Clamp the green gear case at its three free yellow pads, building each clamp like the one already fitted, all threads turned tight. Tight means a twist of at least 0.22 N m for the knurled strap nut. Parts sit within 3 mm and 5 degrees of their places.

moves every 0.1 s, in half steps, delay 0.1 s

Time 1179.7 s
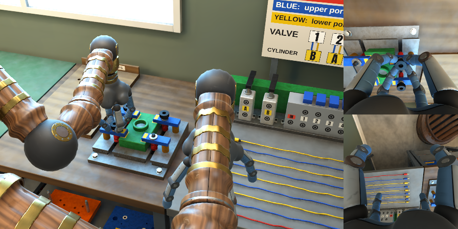C538 R517685413500600500466500594195t500390679i609500679m500609679r391500679e493623312 L447714513499600500407500463027t500522678i522497679m497476678r476503679e430644410

L499500504502540499500
L499500504500538500500
L500500506499536498500i473505483m505526485r529495482
L500500506499522498500
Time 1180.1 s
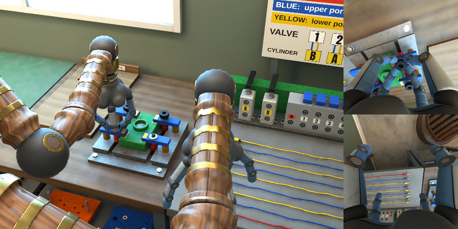C538 R517685413500600500466500594195t500390679i609500679m500609679r391500679e493623313 L446714513500600501400500491027t500522678i521495678m495476678r476504679e425651411

Le503502505
hold
L499500504i473507483m507526485r529493483
L499500504499506498500t500477486i469507479m507530481r533493478
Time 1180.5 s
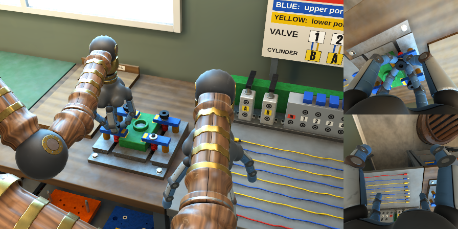C538 R517685413500600500466500594195t500390679i609500679m500609679r391500679e493624313 L446714513500600501400500497027t500523678i522495678m495476678r476504679e424652411

L499500504500526500500t500474484i465507475m507534477r537493474
L499500504500544500500t500474483i464507474m507535476r538493473
L499500504499532498500i464508474
L499500504499512498500r538492474
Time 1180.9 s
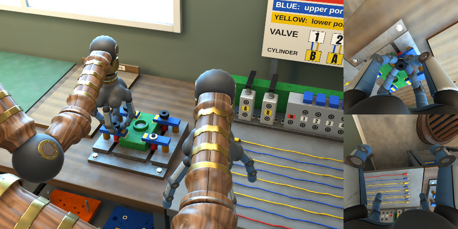C538 R517685413500600500466500594195t500390679i609500679m500609679r391500679e493624313 L446715513499600501401499516027t500522678i521495678m495476677r476504678e421656412

hold
hold
L501500504501528498500i464509474m508535476e491510506
L499500504501550498500e499502502
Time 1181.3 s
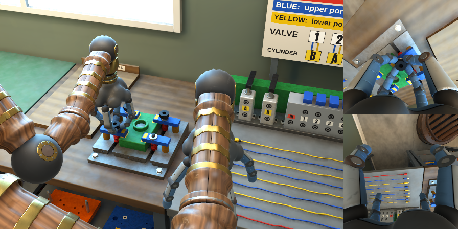C538 R517685413500600500466500594195t500390679i609500679m500609679r391500679e493624313 L446715513500600501402500520027t500522678i521495678m495476677r476504678e420657413

L499500504500536500500
L501500504500514500500i464510474m509535476r538491474e509496504
hold
Li463512473m510535476r537489474
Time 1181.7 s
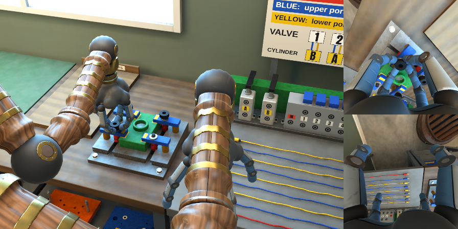C538 R517685413500600500466500594195t500390679i609500679m500609679r391500679e493624313 L446715513500600501408499540027t500522678i522495678m495476677r477505678e420657413

Lt500480488i470505481m507528483r529496482
Lt500493496i489504495m503510495r510497495
Lt500501500i500501500m499500500r499500500
Lt500501500i501500500m500499500r499499500
Lt500501500i501500500m500498500r498499500
Lt500501499i501500499m500498500r498499500
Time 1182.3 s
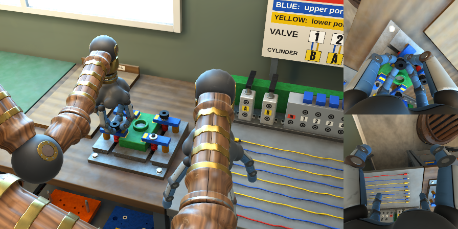C538 R517685413500600500466500594195t500390679i609500679m500609679r391500679e493624312 L447714513500600501409500541031t500525679i525494679m495475678r476506679e420657413

Lt500503499i505501499m501495500r495498500
Lt500504499i506504499m503496500r495497500
Lt500504500i505505500m504498501r497496500
Lt500502501i502504501m503499501r498497500
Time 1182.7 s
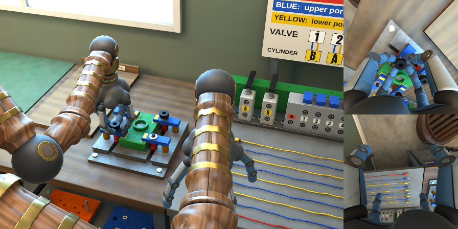C538 R517685413500600500466500594195t500390679i609500679m500609679r391500679e493624312 L447715513500600501409500541038t500528678i529496678m496471678r472504678e420657413

Lr499498500
hold
Lm501500500
hold
L496496501
L496484501r500499500
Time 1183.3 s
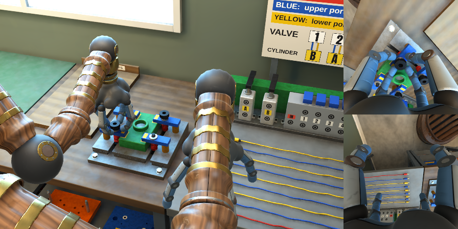C538 R517685413500600500466500594195t500390679i609500679m500609679r391500679e493624312 L447715513500600501409500541041t500530679i531500679m500470678r470501679e420657413

L497468505e531472500
L490452525500492500500e565448512
L482444548500484500500e589432532
L471470578500470500500e585450562
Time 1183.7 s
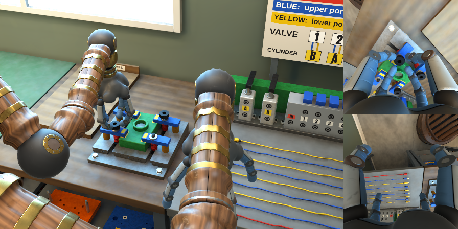C538 R517685413500600500466500594195t500390679i609500679m500609679r391500679e493624312 L446708515500600501408500539041t500530679i531500679m500470678r470500679e426651413

L466502596500456500500e567476588
L459518604498446501500e553488600
L460518606500442500500e548486603
L461516603502438499500e542484605
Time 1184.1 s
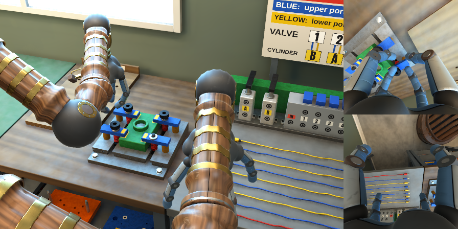C538 R517685413500600500466500594195t500390679i609500679m500609679r391500679e493624312 L439706534500600500400500509041t500530679i531500679m500470678r470500679e442644431

L461516601502434499500e537482606
L463516601502432499500e531476610
L463518603502430499500e525474611
L461520603502428501500e518474613
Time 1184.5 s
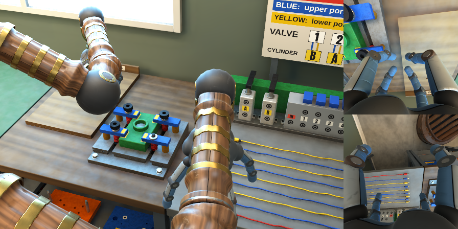C538 R517685413500600500466500594195t500390679i609500679m500609679r391500679e493624312 L431710557500600499408500461041t500530679i531500679m500470678r470500679e450639455

L461518603502428499500e502486609
L463518603502426499500e491490608
L463518603502426499500e490482608
L463518601502430499500e488474609
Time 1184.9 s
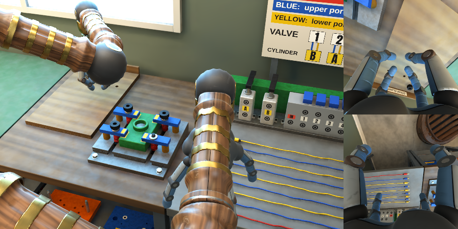C538 R517685413500600500466500594195t500390679i609500679m500609679r391500679e493623312 L423714580500600499442499419041t500530679i531500679m500470678r470500679e452635481

L463516601502432499500e481474607
L465516600502434499500e472476605
L465516600502436501500e463480603
L465516600504442499500e456482599
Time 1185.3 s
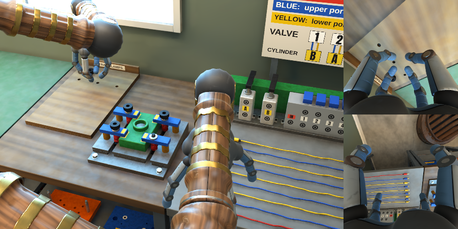C538 R517685413500600500466500594195t500390679i609500679m500609679r391500679e493624312 L414718602500600498491498400041t500530679i531500679m500470678r470500679e447629506

L466518598504446499500e447486595
L469518587502456499500e445490583
L476516573502468499500e449494565
L486514547504480499500e463500541
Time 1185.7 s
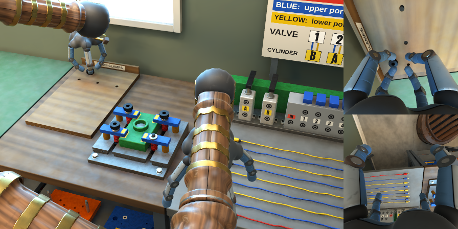C538 R517685414500600500466500594195t500390679i609500679m500609679r391500679e493624312 L406722623500600498530498405041t500530679i531500679m500470678r470500679e435625528

L495512522504490499500
L501508504
hold
hold
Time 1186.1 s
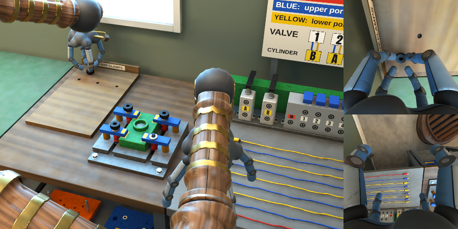C538 R517685414500600500466500594195t500390679i609500679m500609679r391500679e493624312 L404725631500600499540499408041t500530679i531500679m500470678r470500679e429626534

hold
hold
hold
L501496496
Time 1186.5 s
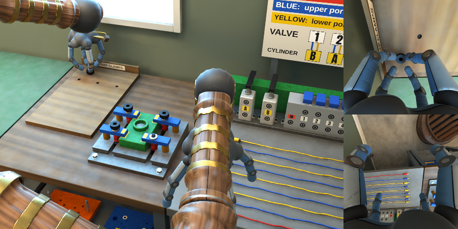C538 R517685414500600500466500594195t500390679i609500679m500609679r391500679e493623312 L404725631500600500540500408041t500530679i531500679m500470678r470500679e429626534

L503494495
hold
L499496496
hold
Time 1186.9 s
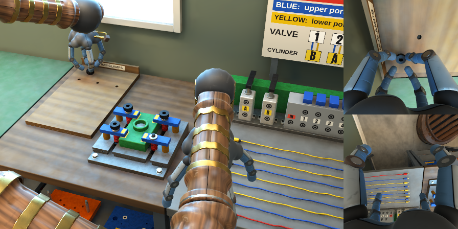C538 R517685414500600500466500594195t500390679i609500679m500609679r391500679e493623312 L405725630500600500540500408041t500530679i531500679m500470678r470500679e430626533

hold
L499506496
L499514496
L499520498
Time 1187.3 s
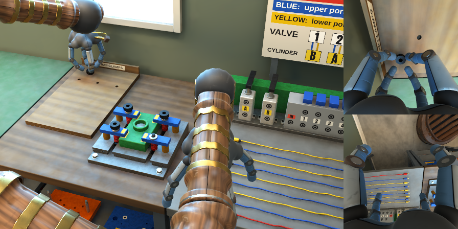C538 R517685414500600500466500594195t500390679i609500679m500609679r391500679e493623312 L405726630500600500540500408041t500530679i531500679m500470678r470500679e430626533

L499522498
L497518497
L497510497
hold
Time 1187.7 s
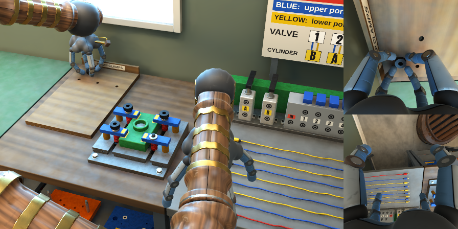C538 R517685414500600500466500594195t500390679i609500679m500609679r391500679e493623312 L405731630500600500540500408041t500530679i531500679m500470678r470500679e428628533

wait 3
Lt500497500i497500500m500502500r502500500
Lt500495500i495500500m500504500r504500500
Lt500495500i494500500r504500500
Lt500495500i494500500m500504500r505500500
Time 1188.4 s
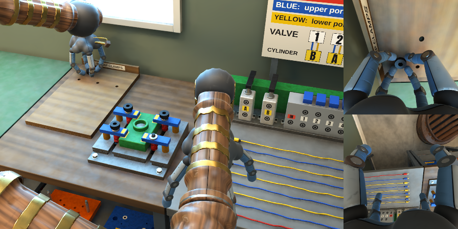C538 R517685414500600500466500594195t500390679i609500679m500609679r391500679e493623312 L405731630500600500540500408036t500528679i529500679m500472679r471500679e427629533

Lt500497500i497500500m500504500r505500500
Lt500500499i500500499m500499500r505500500
Lt500495497i492500496m500506497r506500497
Lt500487493i480500490m500517491r516500491
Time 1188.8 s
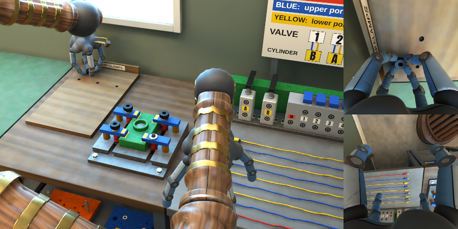C538 R517685414500600500466500594195t500390679i609500679m500609679r391500679e493623312 L405731630500600500540500408032t500525679i526500680m500474679r475500680e427629533

Lt500485493i476500488m500521489r519501489
Li478500488
L499494498
L499482496
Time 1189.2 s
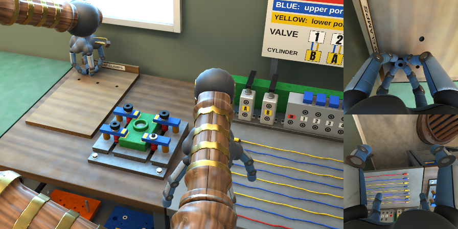C538 R517685414500600500466500594195t500390679i609500679m500609679r391500679e493623312 L405731630500600500540500408028t500523678i524500679m500476678r477499678e427629533

L502468491
L511446478500496500500e534476481
L521430461501492502500t500486493i477500488m501520489r520501489e552468463
L533436437501480502500t500484491i475500485m501523487r522501486e563472442
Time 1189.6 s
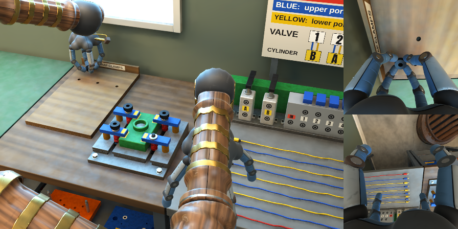C538 R517685414500600500466500594195t500390679i609500679m500609679r391500679e493624312 L406725628500600500541500409028t500523678i524500679m500476678r477499678e432626531

L544454418500468500500t500482490i472500484m501526485r525501485e565478427
L548470409498462501500t500481489i471500482m500527484r526501484e561482420
L550480406498458501500e555482419
L550486406498454501500e551482412
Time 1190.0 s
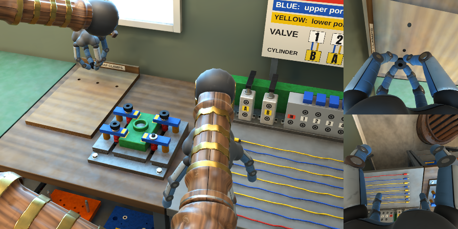C538 R517685413500600500466500594195t500390679i609500679m500609679r391500679e493624312 L415715613500600501559501419027t500523678i524500679m500476678r477499678e446620516

L551486406498450501500e547478413
L551486406498448501500e543474412
L551484406498446501500e538470416
L550484406498444501500e533466415
